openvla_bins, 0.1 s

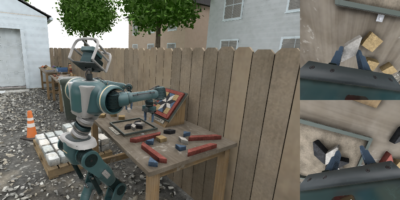R -9 167 1680, -3 97 23, 86 14 -48, 58. L -206 79 1949, -3 97 24, -89 9 -46, 40. Base. Camera 623, 3 -97 -23

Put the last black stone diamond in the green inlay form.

144 131 119 128 140 131 134 132 132 108 128 125 127 79 128 128 128
